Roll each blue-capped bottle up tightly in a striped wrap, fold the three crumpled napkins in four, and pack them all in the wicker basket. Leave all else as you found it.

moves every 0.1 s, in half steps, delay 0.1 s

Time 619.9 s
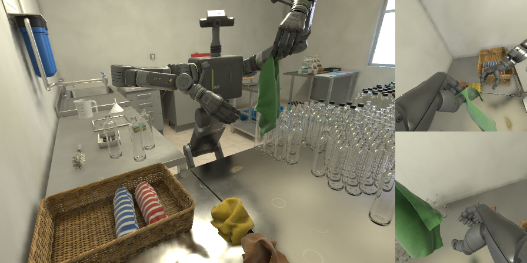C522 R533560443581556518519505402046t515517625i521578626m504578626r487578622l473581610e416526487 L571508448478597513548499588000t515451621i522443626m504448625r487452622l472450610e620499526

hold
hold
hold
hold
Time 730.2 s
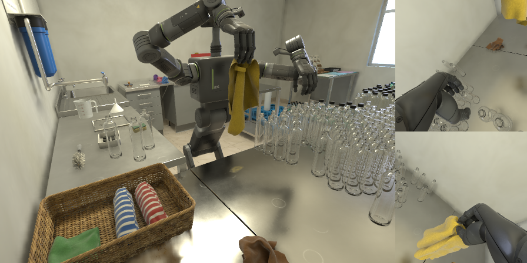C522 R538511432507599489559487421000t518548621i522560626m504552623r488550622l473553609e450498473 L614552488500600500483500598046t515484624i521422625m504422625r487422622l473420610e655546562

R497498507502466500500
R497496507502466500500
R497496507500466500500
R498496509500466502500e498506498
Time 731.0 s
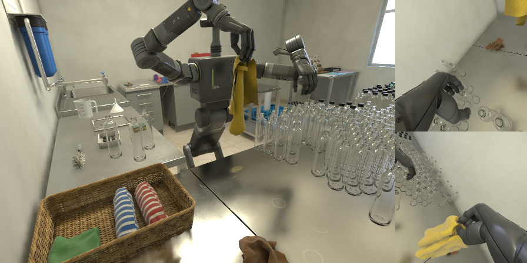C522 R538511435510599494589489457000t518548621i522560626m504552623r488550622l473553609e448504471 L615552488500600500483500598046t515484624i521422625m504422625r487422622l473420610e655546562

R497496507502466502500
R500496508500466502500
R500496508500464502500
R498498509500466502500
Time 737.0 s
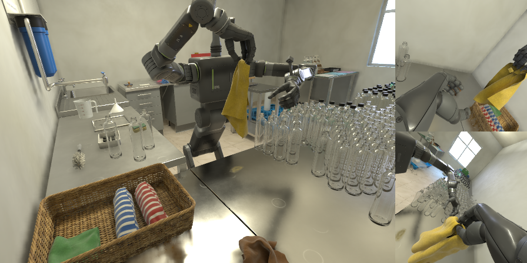C522 R537515437523597507585477547000t518548621i522560626m504551623r488550622l473553609e460515463 L578552461412534466464499593046t515484624i521422625m504422625r487422622l473420610e656541565

R498504502498478492500
R498506502501482494500
R498502502499488496500
R498500502500494498500
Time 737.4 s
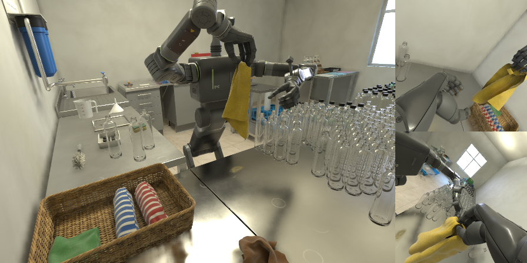C522 R537517437527596510576473559000t518548621i522560626m504551623r488550622l473553609e462516462 L578552461412534466464499593046t515484624i521422625m504422625r487422622l473420610e656541565

hold
hold
hold
hold
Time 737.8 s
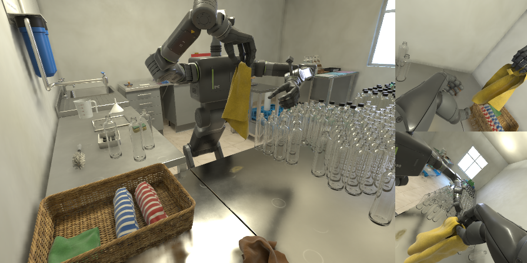C522 R536517437527596510575472560000t518548621i522560626m504551623r488550622l473553609e463517462 L578552461412534466464499593046t515484624i521422625m504422625r487422622l473420610e656541565

hold
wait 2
L492496500500502500500
L485494495500504502500i500501500m500501500
L476494491501508506500
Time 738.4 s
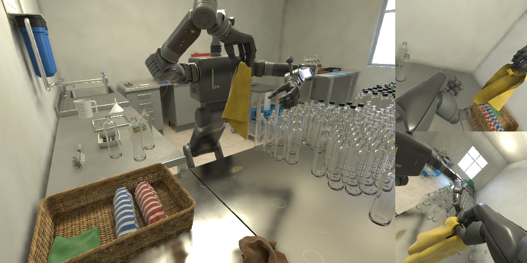C522 R537517437527596510575472560000t518548621i522560626m504551623r488550622l473553609e463516462 L578552461412534466464499593046t515484624i521422625m504422625r487422622l473420610e656541564

L469494486502510508500t500499500r500501500
L462492485502510508500t501495500i500501500l500501499
L458492484504512507500t500498500i500502500m500502500r500502500l500500499
L458494482504512507500t500496500i500503500m500501500l500502500e483476458
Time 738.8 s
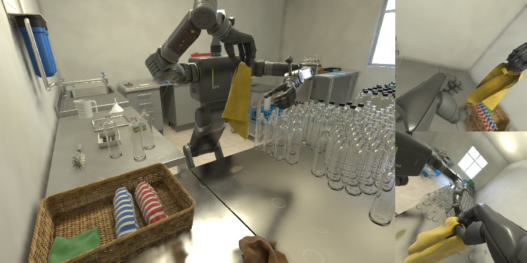C522 R536517437527596510575472560000t518548621i522560626m504551623r488550622l473553609e463516462 L572551458409530472470497595044t515482624i521423625m504423625r487423622l473421609e654539559

L458494482502510508500t500500501i500502500m500501500r500502500e481474457
L456496482501510506500t500497500e479484457
L456496484503508505500t500493499i500503500m500502500r500502500l500502500e477496458
L456494484501506504500t500499499i500501500m500499500r500501500e478502462
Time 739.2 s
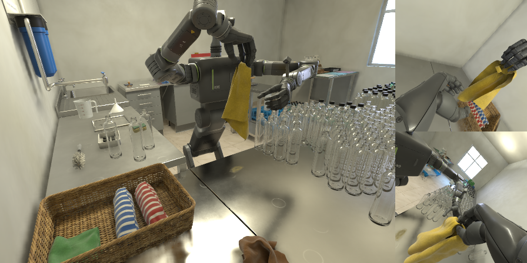C522 R536517437527596510575472560000t518548621i522560626m504551623r488550622l473553609e463517462 L563551455406526480478494597040t515480625i521426625m504425625r487425622l473423609e651535550

L454498485501504504500t500502500m500502500r500501500
L454498485
L454500487r500501500l500501500
L456504493500500500500t500497500i500502500m500499500
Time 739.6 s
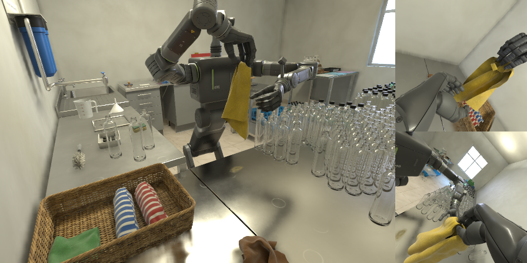C522 R536517437527596510575472560000t518548621i522560626m504551623r488550622l473553609e463517462 L554550451404524484482492598037t515479624i521427625m504426625r487426622l473424609e646537543

L456506497t501492499i500504500m500501500r500501500
L459508500t500499500i500501500m500500501
L464508501t500503500i500499500m500502500
L470508504m500501500
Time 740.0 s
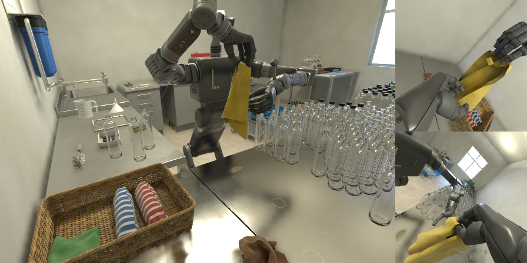C522 R536517437527596510575472560000t518548621i522560626m504551623r488550622l473553609e463517462 L545551449404524484482492598031t516474624i521430625m504427625r488427622l473425609e641544537

L478506504
L489502504
hold
hold
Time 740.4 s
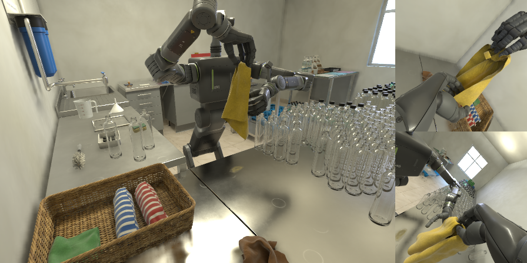C522 R536517437527596510575472560000t518548621i522560626m504551623r488550622l473553609e463517462 L540553449404524484482492598036t515479624i521428625m504428625r488427622l473425609e639549535

hold
hold
hold
L503498504
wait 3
Lr500503500l500503500
Lt500493499i500504499m500502499
Lt500498500i500502500m500502500l500501500
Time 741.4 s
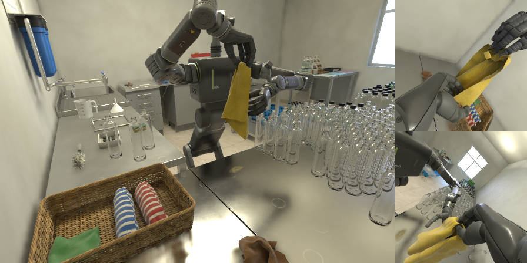C522 R536517437527596510575472560000t518548621i522560626m504551623r488550622l473553609e463517462 L541553449404524484482492598036t515479624i521428625m504428625r488428622l473426609e639549535

Lt500496500i500502500m500501500l500501500
Lt501488498i500506499m500503500
Lt500499500i500501500m500501500
Lt500493499i500504500m500503500r500502500l500503500
